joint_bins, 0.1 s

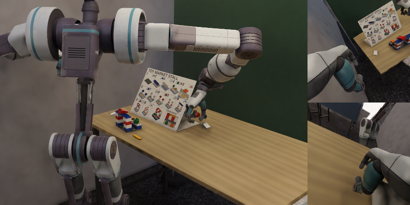R joints 95 82 -114 109 111 -75 -113, 356 -463 79, -9 -9 -99, -67 74 -1, 19, tips 25 31 133, 25 85 135, 9 55 93. L joints 45 72 -34 117 88 -61 -12, 561 315 241, -11 -6 -99, -68 73 3, 23, tips 24 -28 133, 25 -88 135, 8 -55 93. Torso joints 523. Base. Camera -1552 -538 826, 94 15 -32, 16 -99 0

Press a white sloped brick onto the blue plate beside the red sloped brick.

133 121 126 115 133 125 122 39 128 128 128 128 128 128 128 128 128 129 128 129 129 128 128 129 50 128 128 128 128 128 128 128 128 128 126 128 128 128
